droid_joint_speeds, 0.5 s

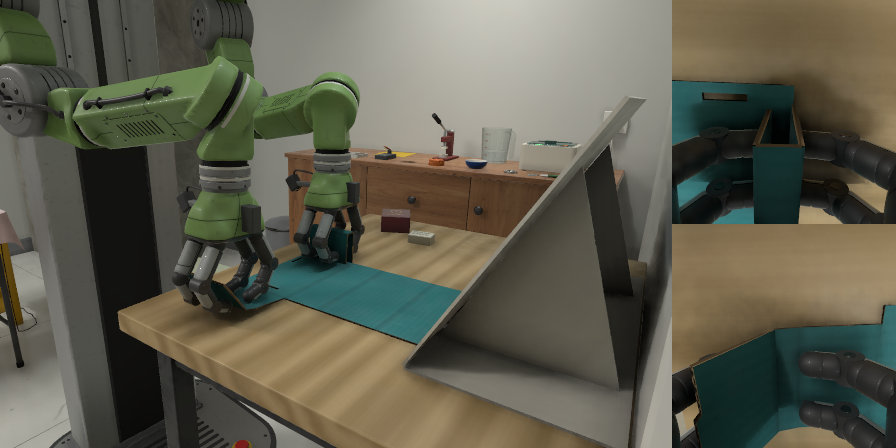R joints -19 -4 22 79 135 121 61, 446 -88 7, 1 -5 -100, -11 99 -5, 19, tips 18 -18 131, 18 17 130, -18 17 131, -18 -19 131. L joints -10 -9 19 89 140 120 65, 422 135 1, 1 -1 -100, -12 99 -2, 14, tips 18 12 127, 18 -18 126, -18 -18 127, -18 11 129. Torso joints 783. Base. Camera 891 -385 262, -64 72 -27, 75 66 1

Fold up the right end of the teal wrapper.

[-0.33, 0.15, 0.00, -0.27, -0.62, 0.17, 0.15, 0.86, 0.000, 0.002, -0.003, 0.000, 0.000, 0.000, 0.000, 0.000, 0.000, 0.000, 0.003, -0.001, 0.00, 0.00, 0.00, 0.00, 0.00, 0.00, 0.00, 1.00, 0.000, 0.000, 0.000, 0.000, 0.000, 0.000, 0.000, 0.000, 0.000, 0.000, 0.000, 0.000, 0.000, 0.000, 0.000, 0.000]
